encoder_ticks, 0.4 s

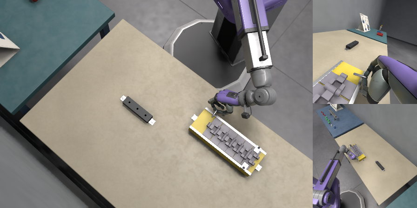R joints -71 78 112 -42 -95 147, 374 481 62, 38 13 -92, 42 -91 4, 0, tips 17 37 104, 19 56 103, 7 34 82, -8 30 74, -18 32 66. Torso joints 699. Base. Camera 801 751 1426, -16 -29 -95, -88 47 1
1241,2936,112,1569,970,3717,0,17,37,104,19,56,103,7,34,82,-8,30,74,-18,32,66,699,0,0,2048

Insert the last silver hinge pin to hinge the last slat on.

1227,2922,106,1556,998,3809,0,17,38,103,19,54,102,7,34,82,-9,30,72,-17,32,67,699,0,0,2048
